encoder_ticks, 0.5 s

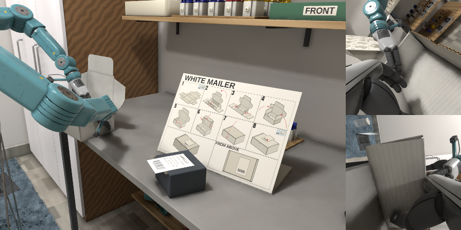R joints 47 40 -70 87 106 -25 -107, 515 -84 834, 60 30 -74, -22 95 20, 12, tips 20 39 124, 21 65 124, 4 67 124. L joints 102 24 -133 93 -64 12 140, 482 55 870, 14 0 -99, -12 99 -1, 59, tips 17 -9 125, 21 -83 125, 4 -84 125. Torso joints 335. Base. Camera 26 -1091 1269, 60 73 -33, 77 -64 2
2587,2498,1257,3036,3255,1767,836,12,20,39,124,21,65,124,4,67,124,3205,2315,537,3103,1325,2184,3639,59,17,-9,125,21,-83,125,4,-84,125,335,0,0,2048

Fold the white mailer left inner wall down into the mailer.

2689,2560,1158,3151,3161,1807,1037,34,17,25,124,21,75,125,4,72,125,3228,2584,664,3241,1386,2316,3490,60,16,-9,125,21,-84,125,4,-85,125,335,0,0,2048
